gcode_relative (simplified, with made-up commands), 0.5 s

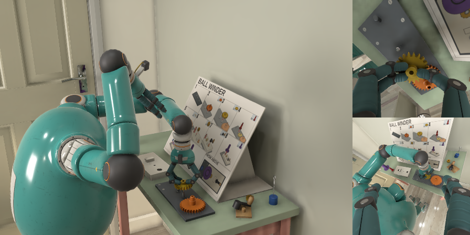R 222 -197 1336, 44 60 -67, 55 -77 -32, 126, tips 0 -75 146, 12 74 147, -12 74 147. L 377 -98 967, -1 1 -100, 84 -54 -1, 15, tips 0 18 129, 12 -14 131, -12 -13 131. Base. Camera -34 -1433 1722, 27 90 -33, 96 -29 -3

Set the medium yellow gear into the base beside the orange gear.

T2 G91 G1 X0.0 Y-0.1 Z-8.5 A0.4 B0.9 C2.5 S0.1
